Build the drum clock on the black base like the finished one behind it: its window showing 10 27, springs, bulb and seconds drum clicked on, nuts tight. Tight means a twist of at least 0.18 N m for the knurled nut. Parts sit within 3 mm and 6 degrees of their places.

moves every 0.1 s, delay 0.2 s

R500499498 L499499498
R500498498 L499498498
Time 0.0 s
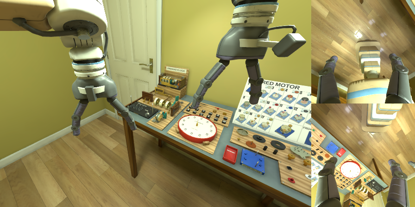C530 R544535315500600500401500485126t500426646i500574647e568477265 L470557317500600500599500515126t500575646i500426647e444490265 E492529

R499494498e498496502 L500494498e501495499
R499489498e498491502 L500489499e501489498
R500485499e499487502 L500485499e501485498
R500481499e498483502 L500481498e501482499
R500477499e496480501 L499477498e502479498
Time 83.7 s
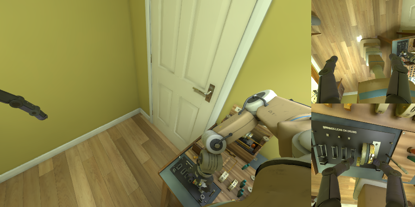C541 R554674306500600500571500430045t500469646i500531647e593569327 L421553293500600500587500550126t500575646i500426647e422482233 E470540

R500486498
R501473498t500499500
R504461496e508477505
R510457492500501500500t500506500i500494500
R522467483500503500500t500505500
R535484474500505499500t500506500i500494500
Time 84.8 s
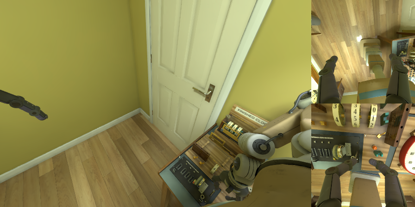C541 R580661288500600499563500422022t500480645i500519646e620554310 L421553293500600500587500550126t500575646i500426647e422482234 E470540

R509525494i500504501e497515499
R502515497
R500504498
hold
hold
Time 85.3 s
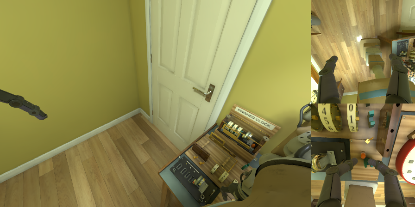C541 R584669285500600500562500422026t500478646i500520646e621559308 L421553293500600500587500550126t500575646i500426647e422482233 E470540

R500506499500501500500
R500514499
R499516499
R500515498
R500509498
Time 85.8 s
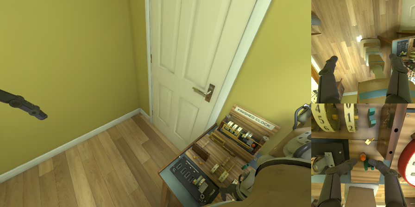C541 R584674285500600500561500421026t500478646i500521646e618562309 L421552293500600500587500550126t500575646i500426647e422482234 E470540

hold
hold
Rt500504500i500496500
hold
Rt500504500i500496500
Rt500504500i500496500
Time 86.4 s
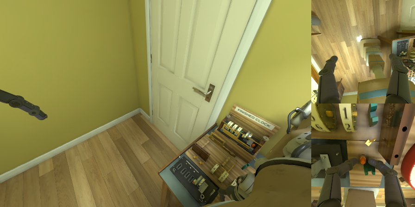C541 R584677285500600500561500421021t500481646i500518646e617565310 L421552293500600500587500550126t500575646i500426647e422482234 E470540

Rt500504500i500496500
Rt500504500i500496500
Rt500504500i500495500
Rt500502499i500496498
Rt500506497i500489495
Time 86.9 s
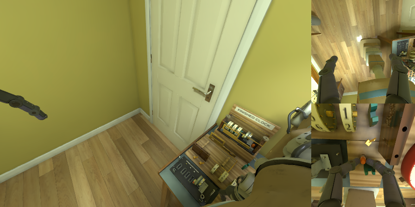C541 R584677285500600500561500421012t500486646i500514647e617565310 L421552293500600500587500550126t500575646i500426647e422482234 E470540

Rt500511495i500483492
Rt500512495i500483492
Rt500512495i500483493
hold
hold
R500486499
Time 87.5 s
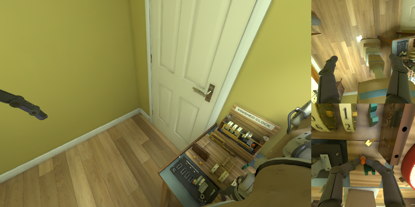C541 R584677285500600500561500421009t500487645i500513646e617565310 L421552293500600500587500550126t500575646i500426647e422482234 E470540

R499471499
R497457500501499500500
R492450501500497500500
R477456505500493500500
R464471510500488500500
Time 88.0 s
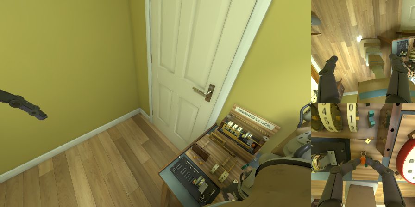C541 R583664285500600500562500422009t500487645i500513646e623553306 L421552293500600500587500550126t500575646i500426647e422482234 E470540

R455489516500485499500
R454505519500484499500
R464524515501488499500
R479537506501493499500e471525510
R491539501
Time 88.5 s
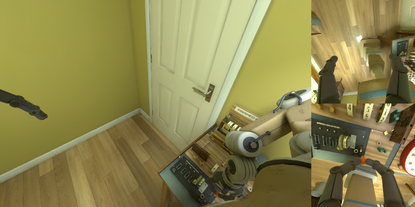C541 R562658293500600500579500439009t500487645i500513646e604565321 L421553293500600500587500550126t500575646i500426647e423482233 E470540

R498531500
R500517499
hold
hold
R499498499
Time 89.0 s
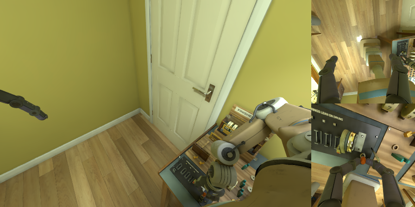C541 R560672294500600500581500441009t500487645i500513646e600572321 L421553293500600500587500550126t500575646i500426647e422482234 E470540

hold
hold
R500500498
R499502498
R499504498
R500504499
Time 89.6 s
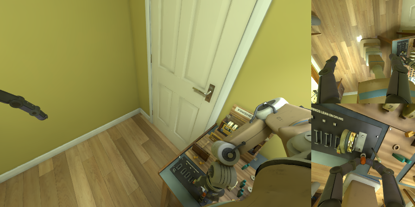C541 R560673294500600500581500441009t500487645i500513646e600573321 L421553293500600500587500550126t500575646i500426647e422482233 E470540

R500504499
R500504499
R500504499
R500502499
hold
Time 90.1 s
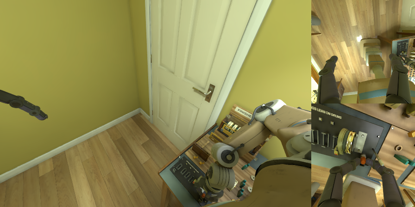C541 R560676294500600500581500441009t500487645i500513646e600574320 L421553293500600500587500550126t500575646i500426647e422482233 E470540

hold
Rt500520490i500471484
Rt500532480i500456468
R500500499t500537474i500451458
R500503499t500535476i500452461
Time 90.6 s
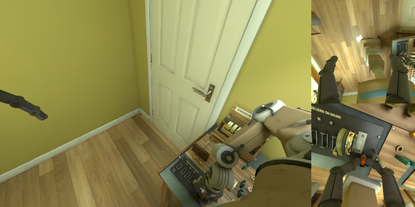C541 R560676294500600500581500441007t500488645i500512645e600574320 L421553293500600500587500550126t500575646i500426647e422482234 E470540

R500505499t500530481i500457469
R500506499t500530481i500455467
R500508499t500533478i500451461
R500510500t500535476i500450458
R501510500
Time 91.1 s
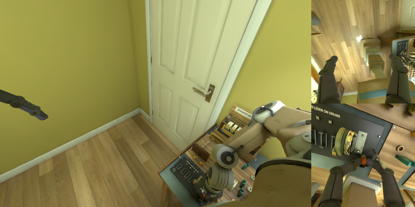C541 R560677294500600500581500441007t500489644i500512645e600575320 L421553293500600500587500550126t500575646i500426647e422482234 E470540

Rt500534476
hold
hold
R500503500
R500499499t500527484i500459472
R499499499t500510496i500484494
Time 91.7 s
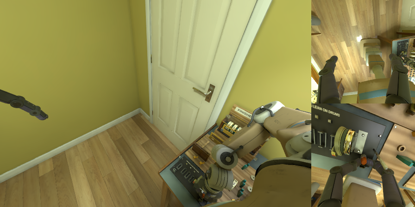C541 R560678294500600500581500441006t500490643i500512645e600575320 L421553293500600500587500550126t500575646i500426647e423482234 E470540

Rt500499500i500501500
Rt500499499i500501500
hold
hold
R500499499t500501500
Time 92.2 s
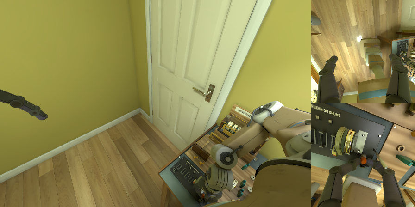C541 R559677293500600500581500441011t500487643i500515646e599575320 L421553293500600500587500550126t500575646i500426647e422482234 E470540

hold
Ri500498499
hold
Rt500502499
Rt500499499i500501499
Rt500498499
hold
Rt500499500i500501500
Rt500500501
Ri500502501
Rt500497502i500503502
Rt500496502i500504502
Rt500495502i500503501
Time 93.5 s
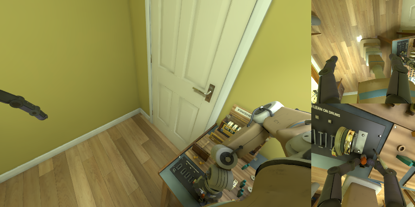C541 R559678293500600500581500441018t500483644i500518646e599575320 L421553293500600500587500550126t500575646i500426647e422482233 E470540

R500497499
R500487499
R499474499t500499500i500501500
R499460500
R500453505500501500500
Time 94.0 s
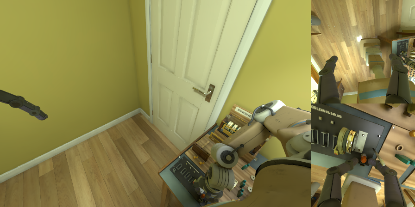C541 R559670294499600500581501441024t500479646i500520647e600573321 L421553293500600500587500550126t500575646i500426647e422482233 E470540

R502460519500504499500
R503476532500507499500
R503493546500510499500
R503504556500511499500e506484502
R503508560500512500500e501489503
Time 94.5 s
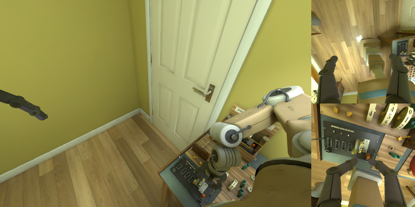C541 R560657310500600500573500432025t500479646i500521647e605561323 L421553293500600500587500550126t500575646i500426647e422482234 E470540

R503508561500513500500e495494505
R503509556500512500500
R502511547501510500500
R502516531501507500500
R501518515
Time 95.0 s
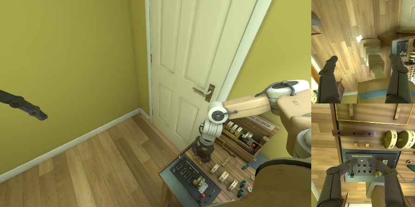C541 R561663338500600499559499419025t500479646i500521647e602558326 L421553293500600500587500550126t500575646i500426647e422482233 E470540

R501512504501501500500
R500503500
hold
hold
R499506499
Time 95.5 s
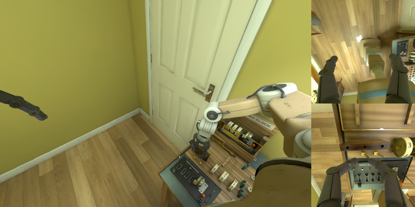C541 R562668342500600499556500417025t500479646i500521647e599561326 L421553293500600500587500550126t500575646i500426647e422482233 E470540

R499513499501498499500
R500518498501497499500
R500519498500497500500
R500518499500498500500
R500516499501498500500
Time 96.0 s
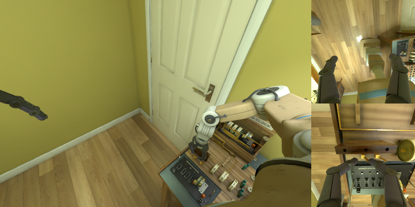C541 R561676342500600500559500419025t500479646i500521647e596566327 L421553293500600500587500550126t500575646i500426647e422482233 E470540

R499508499
R500502498
hold
Rt500504500i500495500
hold
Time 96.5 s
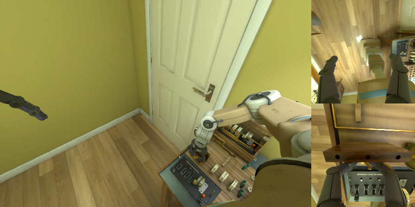C541 R562681342500600500561500420025t500479646i500521647e594569326 L421553293500600500587500550126t500575646i500426647e422482233 E470540

Rt500504500i500495500
Rt500504500i500495500
Rt500504500i500495500
Rt500504500i500495500
Rt500504500i500495500
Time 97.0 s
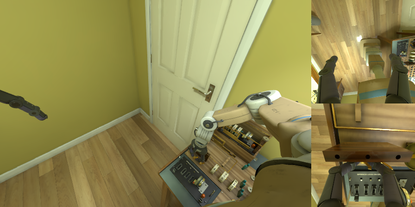C541 R562681342500600500561500420012t500485646i500514647e594568326 L421553293500600500587500550126t500575646i500426647e422482233 E470540

Rt500501500i500497499
R500498499t500505498i500491496
Rt500510495i500484492
Rt500512495i500483492
Rt500512495i500483492
hold
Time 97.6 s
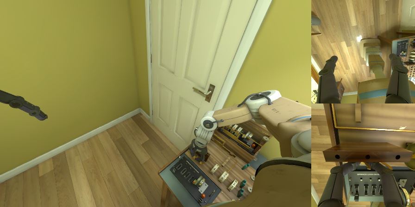C541 R562681342500600500561500420007t500488646i500511646e594568326 L421553293500600500587500550126t500575646i500426647e422482233 E470540

hold
R499491498500503500500
R497485497500507500500
R494488495500518500500
R491494492500529500500
R487497490500539500500
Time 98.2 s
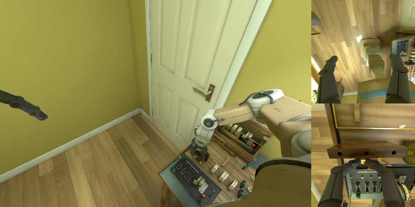C541 R560677341500600500550500413006t500488646i500511646e595567326 L421553293500600500587500550126t500575646i500426647e422482233 E470540

R485498490500545500500
R485498488500548500500e493507501
R485497488500548500500
R485497488500547500500
R486498488500546500500
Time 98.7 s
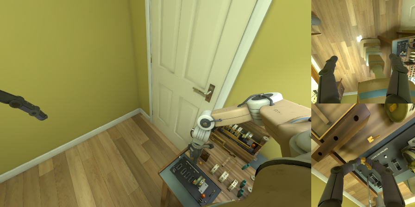C541 R553676336500600500472500404006t500488646i500511646e593570326 L421552293500600500587500550126t500575646i500426647e422482233 E470540

R488498491500537500500
R491498494500527500500
R496498496500514500500
hold
hold
